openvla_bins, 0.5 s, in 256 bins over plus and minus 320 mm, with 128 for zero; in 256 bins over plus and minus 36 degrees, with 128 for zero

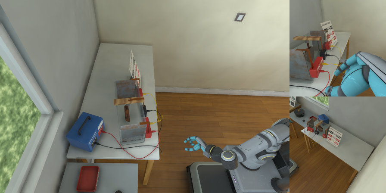R 220 257 877, -76 38 52, 7 -76 65, 17, tips 12 19 105, 13 60 105, 6 36 62. Base. Camera 1906, 7 -65 -76

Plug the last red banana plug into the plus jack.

done
